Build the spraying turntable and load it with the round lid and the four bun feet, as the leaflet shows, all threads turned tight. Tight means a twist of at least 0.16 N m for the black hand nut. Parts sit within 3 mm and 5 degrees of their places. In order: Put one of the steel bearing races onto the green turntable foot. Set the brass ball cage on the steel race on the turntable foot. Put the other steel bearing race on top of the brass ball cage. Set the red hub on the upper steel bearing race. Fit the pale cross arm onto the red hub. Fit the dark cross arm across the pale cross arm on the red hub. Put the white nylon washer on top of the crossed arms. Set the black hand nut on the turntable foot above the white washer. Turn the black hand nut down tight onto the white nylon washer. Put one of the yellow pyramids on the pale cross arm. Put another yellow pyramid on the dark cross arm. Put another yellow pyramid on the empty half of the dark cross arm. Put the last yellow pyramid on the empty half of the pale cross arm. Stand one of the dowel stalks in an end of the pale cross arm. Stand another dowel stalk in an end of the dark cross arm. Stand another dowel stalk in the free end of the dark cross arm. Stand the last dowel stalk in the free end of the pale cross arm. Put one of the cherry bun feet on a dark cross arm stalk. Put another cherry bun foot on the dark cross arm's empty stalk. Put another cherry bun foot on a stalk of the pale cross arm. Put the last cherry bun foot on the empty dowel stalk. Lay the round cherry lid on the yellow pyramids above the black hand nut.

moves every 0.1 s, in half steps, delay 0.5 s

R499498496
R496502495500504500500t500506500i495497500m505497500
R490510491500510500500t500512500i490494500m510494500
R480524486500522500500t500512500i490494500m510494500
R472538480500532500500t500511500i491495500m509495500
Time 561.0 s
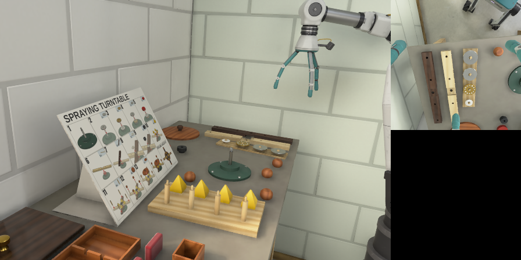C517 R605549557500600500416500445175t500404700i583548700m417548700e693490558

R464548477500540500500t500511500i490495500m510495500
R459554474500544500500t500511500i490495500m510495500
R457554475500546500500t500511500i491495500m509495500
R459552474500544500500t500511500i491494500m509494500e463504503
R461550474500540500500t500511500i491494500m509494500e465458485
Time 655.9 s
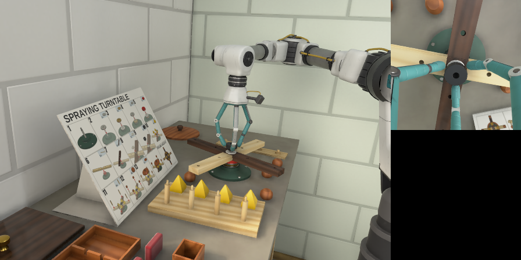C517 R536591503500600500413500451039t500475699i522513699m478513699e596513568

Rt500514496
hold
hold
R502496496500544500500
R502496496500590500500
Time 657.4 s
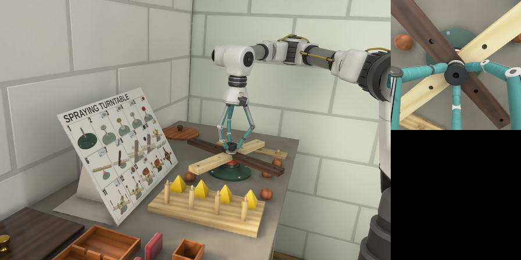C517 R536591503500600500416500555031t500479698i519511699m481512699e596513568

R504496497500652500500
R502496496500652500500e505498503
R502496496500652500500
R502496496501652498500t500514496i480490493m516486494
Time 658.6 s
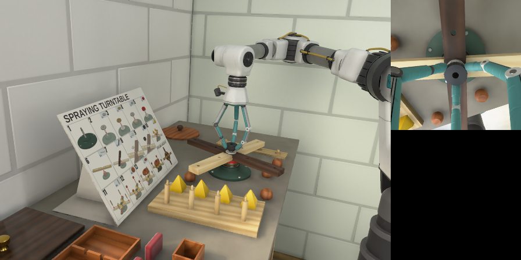C517 R536591503500600500600500505031t500478699i519511699m482511699e596510568

R502496496501654498500
R502498496500654500500e503494499
R501498498500652500500
R501496498502644501500t500511497i486492495m513490495
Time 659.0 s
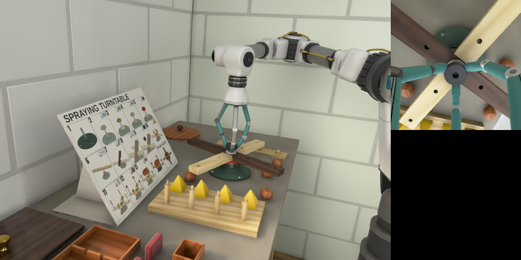C517 R536591503500600500571500430031t500478699i519511699m481511699e596510568

R501498498500602500500t500504499i495497499m504497499
R501496498500550500500t500499500i501500500m499500500
R503496499500476500500t500499500i501501500m499500500
R504498497500418500500t500498500i501501500m498500500e504502502
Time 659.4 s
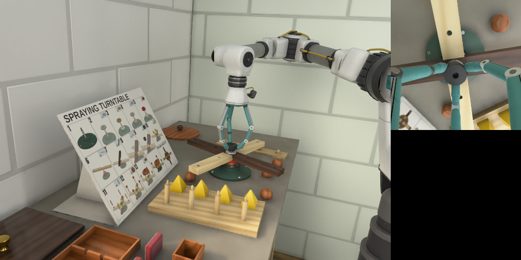C517 R536591503500600500495500400031t500478699i519511699m481511699e596508568

R502498496500376500500t500498500i501501500m498501500
R502498496500358500500t500497500i503501500m497502500
R501498498500352500500m498502500
R501498498500350500500e506506505
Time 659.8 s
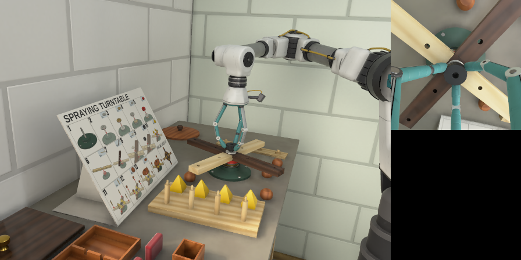C517 R536591503500600500446500416034t500477699i520511699m480512699e596508568

R501498498500348500500t500499500i501501500m499501500
R501498498500348500500t500498500i501501500
R502496496499346502500e504508502
R503496499499348502500
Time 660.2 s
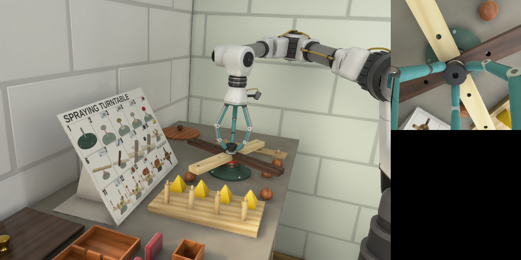C517 R536591503500600500507500400040t500474699i523513699m477513699e596509568

R504496497499348502500
R503498499501348503500e507504504
R501498498502348501500
R501498498500348500500
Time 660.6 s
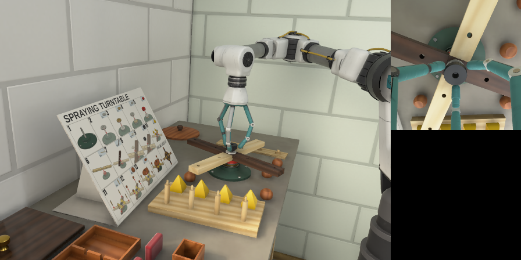C517 R536591503501600500578499438043t500472699i524514699m476514699e596510568

R502498496500348500500
R502498496500346500500e504504502
R502498496500346500500
R502496496500348500500
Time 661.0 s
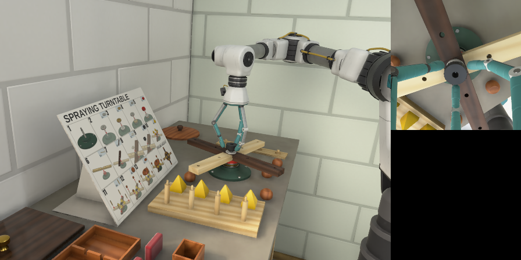C517 R536591503500600500599500517044t500471699i524514699m476514699e596510568

R502498496500348500500
R501498498500348500500e508506506
R503498499500348500500
R501496498500348500500
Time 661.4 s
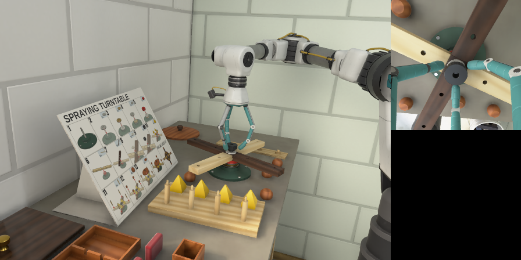C517 R536591503500600500554500584044t500471699i524514699m476514699e596511568

R501496498500348500500e505504503
R501498498500348500500
R501498498500348500500
R502498496500348500500e504504502
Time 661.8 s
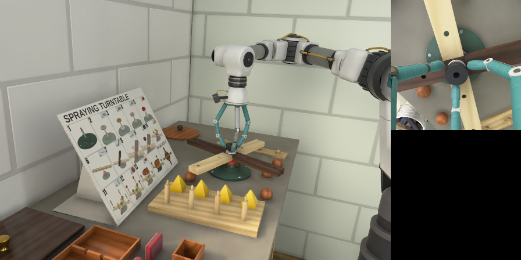C517 R536591503500600500473500596044t500471699i524514699m476514699e596512568

R501498498500348500500
R502498496500356500500
R504498497500396500500
R501498498500440500500
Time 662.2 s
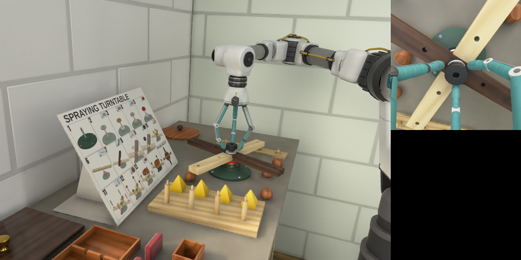C517 R536591503500600500411500545044t500471699i524514699m476514699e596513568

hold
Rt500501500i498499500m502499500
R502498496t500507500i493496500m507496500
Rt500511500i490494500m510494500
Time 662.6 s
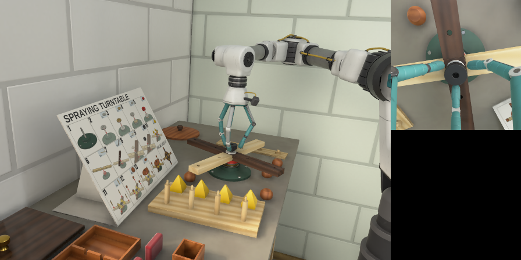C517 R536591503500600500406500466044t500471699i524514699m476514699e596513568

Rt500506500i496498500m504498500
Rt500503499i495497498m505497498
Rt500508497i487492495m514492495
Rt500514495i480488492m521488492
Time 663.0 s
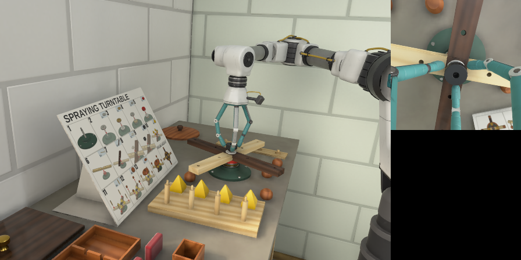C517 R536591503500600500413500451044t500471699i524514699m476514699e596514568

hold
Ri481490493
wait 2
R501496498500546500500
R501496498500592500500e507494504
R501496498500630500500
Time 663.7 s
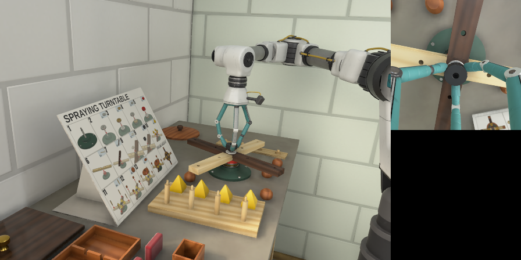C517 R536591503500600500413500451031t500478698i518511699m481511699e596514568

R502496496500644500500
R502496496500650500500
R504496497500652500500e503496499
R504496497500652500500i480492493m519487492
R504496497500652500500
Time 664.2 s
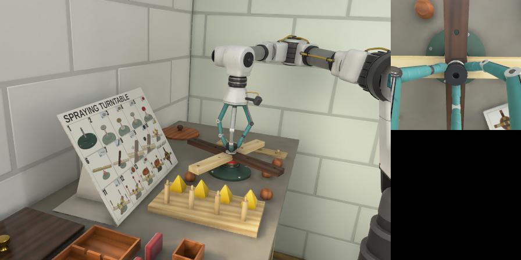C517 R536591503500600500401500486031t500478698i519510699m482511699e596513568

R504496497500652500500e505498503
R503496499500654500500
R502496496500654500500e505494503
R504496497500654500500
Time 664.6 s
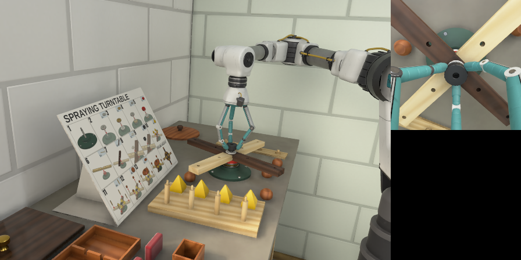C517 R536591503500600500422500563031t500478698i519510699m482512699e596512568

R504496497500652500500
R504496497500652500500e501496498
R502496496500652500500
R502496496500652500500i479493493m517487493
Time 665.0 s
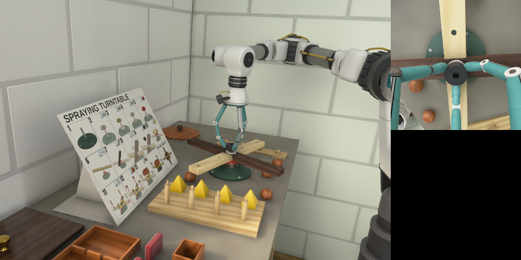C517 R536591503500600500484500599031t500478698i519510699m482511699e596512568

R502496496500652500500e504496502
R502496496500654500500
R502496496500654500500
R502496496500654500500e505496503
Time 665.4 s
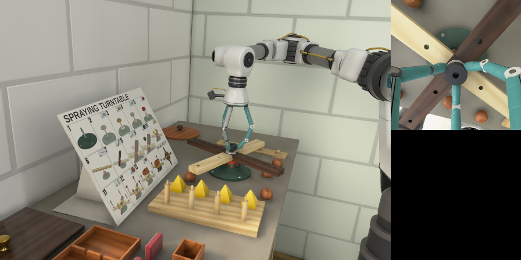C517 R536591503500600500570500571031t500478698i519510699m482511699e596511568

R502496496500652500500
R502496496500652500500
R502496496500652500500e505496503
R502496496500652500500
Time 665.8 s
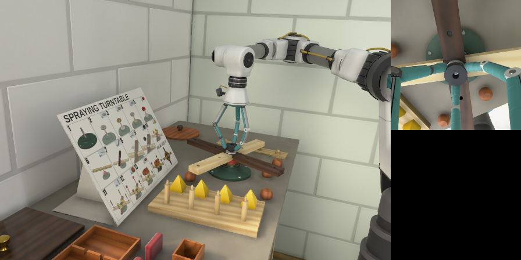C517 R536591503500600500600500506031t500478698i519511699m481511699e596511568

R502496496500652500500
R502496496500652500500e503492499
R502496496500654500500
R502496496500646500500t500510497i485495495m514491495
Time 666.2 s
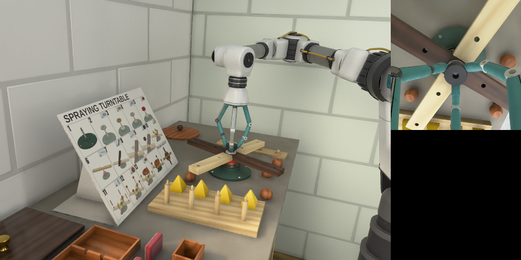C517 R536591503500600500563500423031t500478698i519511699m481511699e596510568

R502496496500604500500t500503499i495498498m505497498
R501496498500550500500t500499500i501500500m500501500
R501496498500476500500t500499500i501500500m499501500
R501496498500418500500t500498500i501501500m499500500e504502502
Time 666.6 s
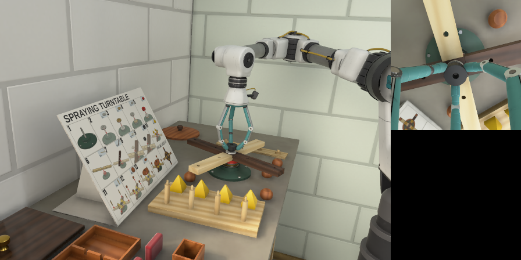C517 R536591503500600500485500401031t500478698i518511699m481510699e596508568

R501498498500376500500t500498500i502501500m498501500
R501498498500358500500t500497500i503502500m498501500
R502498496500350500500t500499500i502501500
R504498497500348500500t500499500i503502500m498501500e504504502
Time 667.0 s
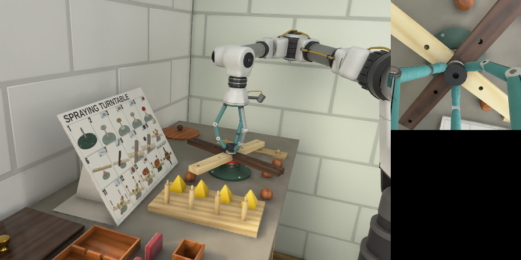C517 R536591503500600500449500414034t500476699i520511699m479512699e596508568

R504498497500348500500m498502500
R501498498500348500500t500499500
R501498498499348502500t500498501
R501498498499348502500e504508502
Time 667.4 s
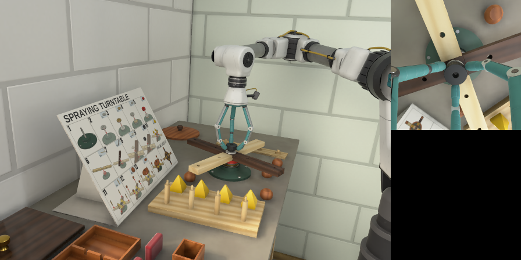C517 R536591503500600500517500402040t500473699i522513699m477513699e596509568

R503498499500348500500
R504496497500348500500
R502496496500348500500e506504505
R502498496499348502500
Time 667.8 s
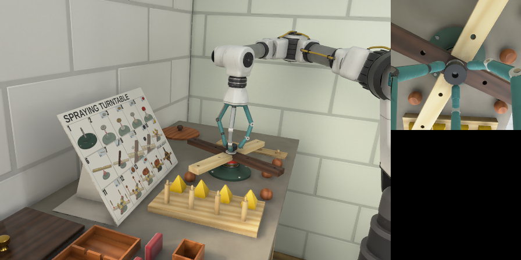C517 R536591503500600500585500447044t500472699i524514699m475514699e596510568

R501498498499348502500
R501498498499348502500e507506504
R501498498500348500500
R502496496500348500500
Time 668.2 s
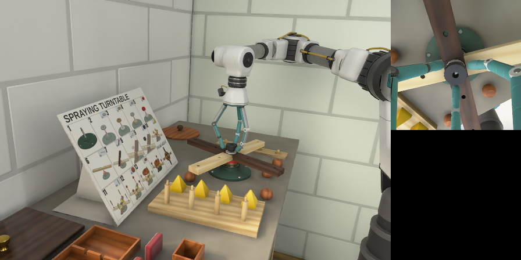C517 R536591503501600500596499527045t500471700i525514699m475514699e596511568

R502498496500346500500
R501498498500346500500e504502502
R503498499499348502500
R503498499499348502500
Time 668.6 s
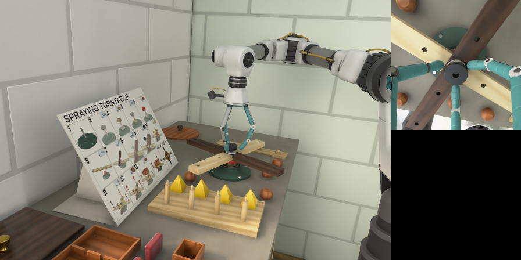C517 R536591503500600500545500589045t500471700i525514699m475514699e596511568

R502498496500348500500
R501498498500348500500e502504501
R501496498500348500500
R501496498500348500500
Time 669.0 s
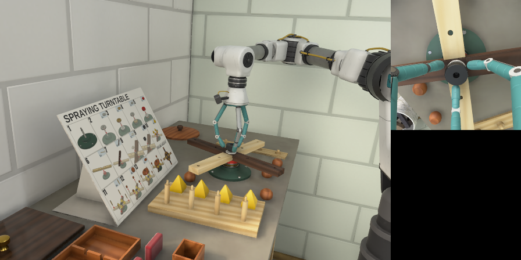C517 R536591503500600500463500593045t500471700i525514699m475514699e596512568

R501498498500348500500
R502498496500358500500e502502501
R502498496500396500500
R502496496499440502500
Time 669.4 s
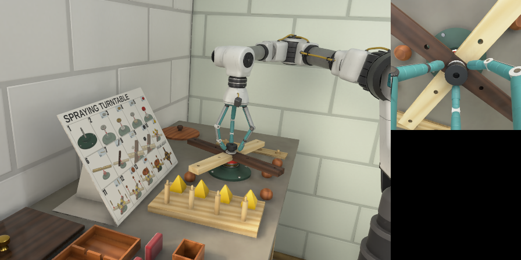C517 R536591503500600500406500535045t500471700i525514699m475514699e596513568

hold
Rt500503500i498499500m502499500
Rt500508500i494496500m507496500
Rt500512500i490495500m510494500
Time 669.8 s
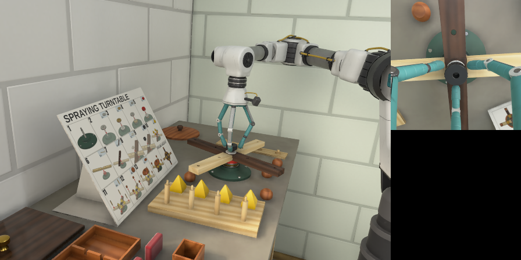C517 R536591503500600500408500460045t500471700i525514699m475514699e596513568

Rt500502500i499499500m502499500
Rt500505498i494497498m508496497
Rt500510496i488493495m514492495
hold
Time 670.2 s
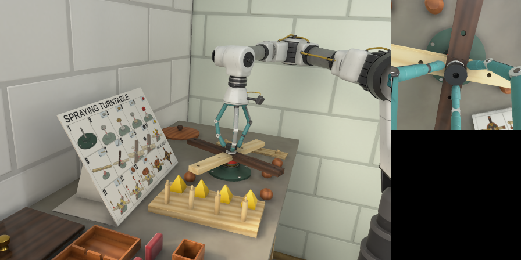C517 R536591503500600499413500451039t500474700i522513699m477513699e596513568

hold
R502498496500546500500t500511496i486491495m516491494
R502498496501592498500t500516495i480488493m522488492
R502498496501630498500t500517494i479488492
R502498496500644500500m521487492e504500502
R502498496502650501500t500516495i478488492
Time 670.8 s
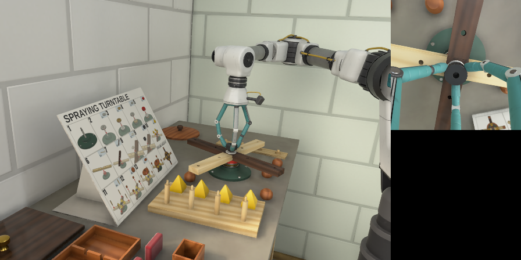C517 R536591503500600499413500451032t500478699i519511699m480511699e596513568

R502496496500652500500
R502496496500654500500e503496499
R502496496500654500500
R502498496500652500500
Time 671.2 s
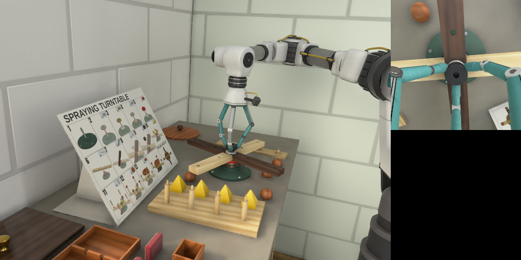C517 R536592503500600500400500496031t500479698i519510698m481512699e596513568

R501498498500652500500e505498503
R501498498500652500500
R501496498500652500500
R501496498500654500500e505496503
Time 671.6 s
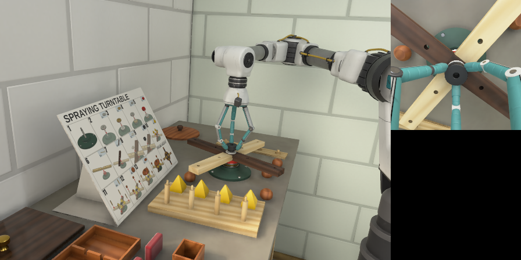C517 R536592503500600500429500571030t500479698i519511698m481511699e596512568

R501496498500654500500
R504498497500654500500
R504498497500652500500e503494499
R504498497500652500500
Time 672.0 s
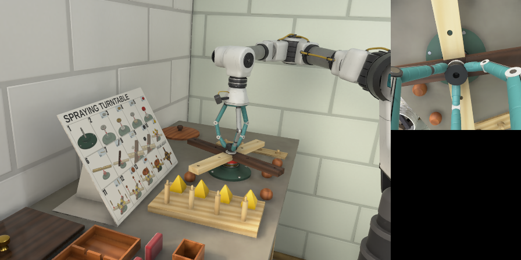C517 R536592503500600500505500600030t500479698i519511698m481511699e596512568

R504496497500652500500
R504498497500652500500i477489492
R503498499500652500500t500518495i475489491m522486491e505498503
R504498497500652500500t500520493i472487489m526484489
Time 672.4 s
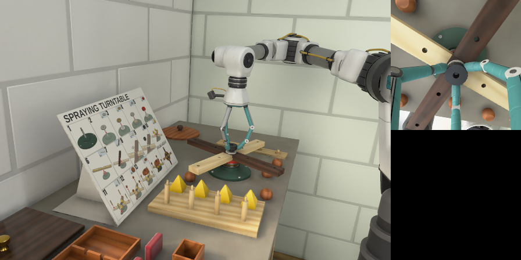C517 R536592503500600500578500563030t500479698i519510698m481511699e596511568

R504496497500654500500t500523492i469484487m529483487
R502496496500654500500t500524491i469483486m531483486e505496503
R502496496500654500500
R502496496500652500500
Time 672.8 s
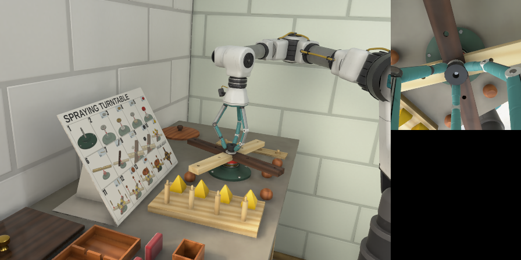C517 R536592503500600500599500485030t500478698i519510698m481511699e596511568

R504498497500652500500e503492499
R504496497500652500500
R502496496500644500500t500518494i476487490m524487490
R502496496500604500500t500506499i492495498m509495498
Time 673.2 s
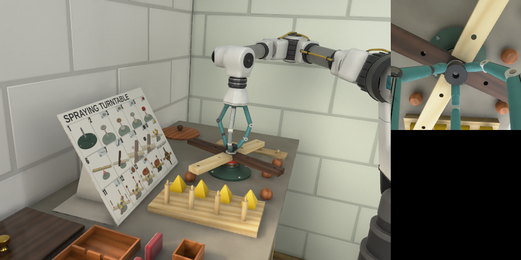C517 R536592503500600500555500416030t500479698i518510698m481510699e596510568

R502496496500550500500t500499500i501500500m499500500
R502496496500480500500t500499500m499500500
R502498496500424500500t500498500i501501500m499500500e502502501
R502498496500384500500t500498500i502501500m499501500
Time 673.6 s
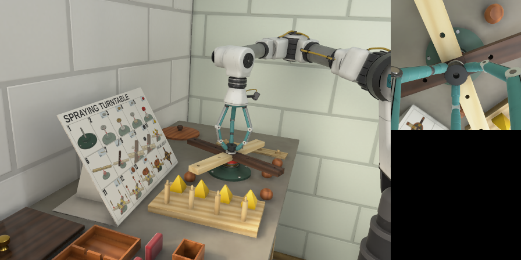C517 R536592503500600500475500403030t500479698i518511698m481511699e596508568

R502498496500362500500t500498500i503501500m499502500
R501498498500352500500
R501498498500348500500e506506505
R501498498500348500500
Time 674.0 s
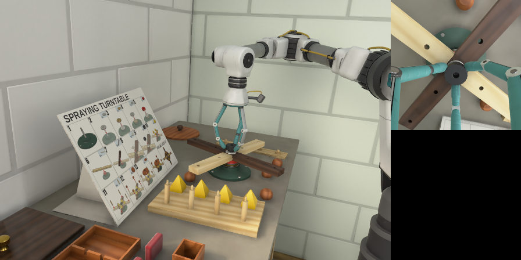C517 R536592503500600500453500412034t500477698i520511699m478511699e596509568

R501496498500348500500t500499500i501501500m499501500
R504496497500348500500t500498500e504504502
R503498499499348502500t500498501i502501501m499501500
R501498498499348502500t500498501m499501500
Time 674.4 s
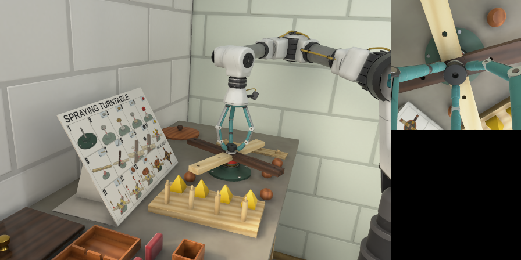C517 R536592503500600500524500403039t500474698i523513699m477513699e596510568

R501498498499348502500
R501498498500348500500e502502501
R502498496500348500500
R502496496500348500500
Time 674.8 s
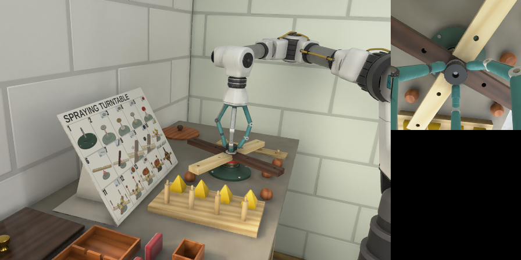C517 R536592503501600500588499453042t500473699i524513699m476514699e596510568

R502498496499348502500
R503498499499348502500e507506504
R501498498499348502500
R501496498500346500500
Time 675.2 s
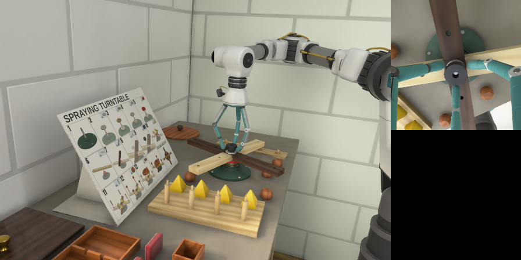C517 R536592503500600500594500534044t500472699i525514700m475515699e596511568

R502496496500346500500
R502498496500348500500e504504502
R503498499500348500500
R501498498499348502500
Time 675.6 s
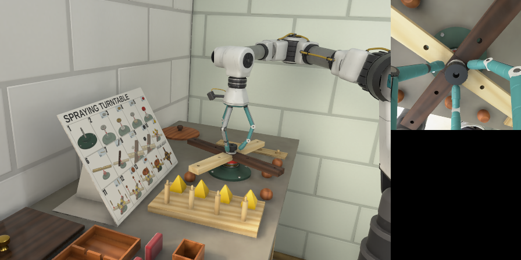C517 R536592503500600500548500588044t500472699i525514700m475515699e596512568

R501498498500348500500
R501498498500348500500e506504505
R502498496500348500500
R502498496500352500500
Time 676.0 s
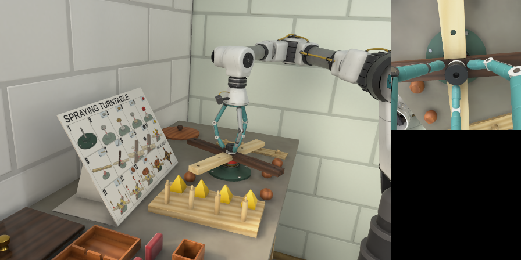C517 R536592503500600500466500594044t500472699i525514700m475515699e596512568

R501496498500364500500
R503498499500402500500
R503498499500444500500e507500504
R502498496
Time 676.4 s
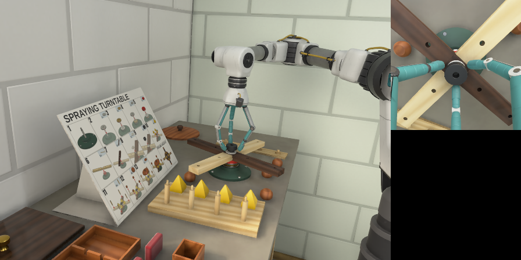C517 R536592503500600500408500538044t500472699i525514700m475515699e596513568

Rt500503500i497499500m502499500
Rt500508500i492496500m507496500
R501498498t500511500i490494500m510494500
Rt500503499i495497499m504498499
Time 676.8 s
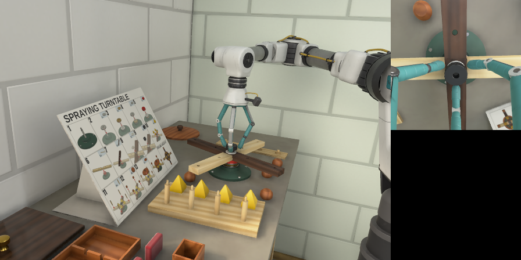C517 R536592503500600500408500462044t500472699i525514700m475515699e596514568

Rt500510496i486492494m514492495
Rt500520492i473485488m526484489
Rt500526490i467481484m533480485
Ri468481485
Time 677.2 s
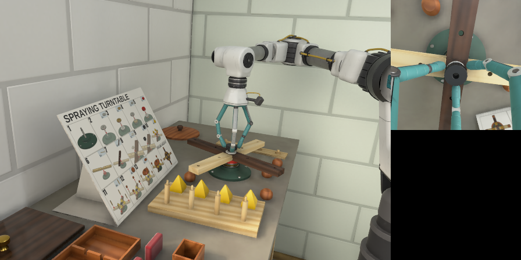C517 R536592503500600500410500456035t500477700i520512700m479513699e596513568

hold
Rm531480485
hold
hold
